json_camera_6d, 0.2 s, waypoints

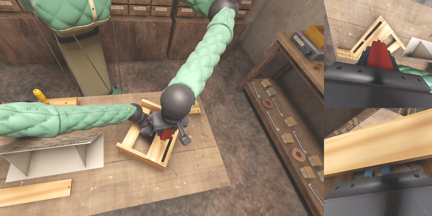R 5 146 840, 68 60 42, -36 78 -52, 16. L 14 87 584, -12 51 85, -97 10 -20, 42. Base. Camera 868, 13 -51 -85
{"right": {"position": [0.005, 0.146, 0.840], "rotation": [0.638, -0.196, -0.745, -0.364, 0.775, -0.516], "gripper": 0.016}, "left": {"position": [0.014, 0.087, 0.584], "rotation": [0.186, 0.855, -0.484, -0.975, 0.099, -0.200], "gripper": 0.042}, "base": [0.000, 0.000, 0.000]}

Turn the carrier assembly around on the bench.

{"right": {"position": [0.006, 0.144, 0.841], "rotation": [0.639, -0.196, -0.744, -0.365, 0.774, -0.518], "gripper": 0.000}, "left": {"position": [0.047, 0.032, 0.616], "rotation": [0.186, 0.859, -0.477, -0.974, 0.098, -0.203], "gripper": 0.032}, "base": [0.000, 0.000, -0.001]}
